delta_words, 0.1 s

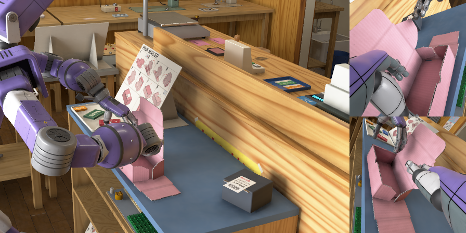R -64 758 1453, 2 97 24, 11 -24 97, 30, tips 56 104 74, 27 143 97, 4 153 102, -17 145 98. L -178 759 1703, 10 99 -3, -95 11 31, 82, tips 15 0 124, 21 -97 126, 4 -98 125, -12 -99 122. Base. Camera 1670, 1 37 93, 100 -3 0

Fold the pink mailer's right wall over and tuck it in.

R away 1 tipaway 0 open 1i500500500m500499500r500500500 L down 1 away 1 close 19t500489500i500511500m500512500r500512500 B500500500
